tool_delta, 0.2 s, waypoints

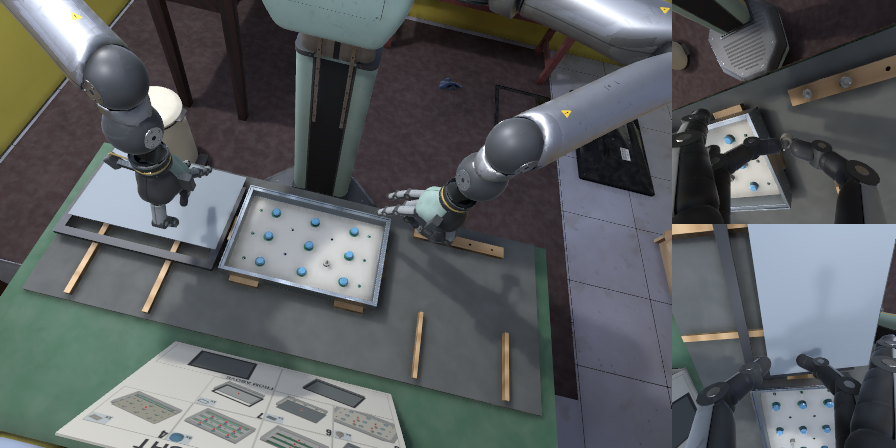R -238 662 367, 0 100 0, 21 0 98, 28, tips 0 -24 145, 23 101 131, 0 22 147, -23 101 131. L 246 682 361, -12 99 11, 80 16 -58, 8, tips 0 15 129, 23 -86 141, 0 -10 131, -23 -83 143. Base. Camera 1608, 9 88 47, 99 -11 0

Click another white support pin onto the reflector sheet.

R500500500t500500500i500503498m500500500r500503497 L469459506501497488492t500494496i500506503m500511493r500500500 B500500500
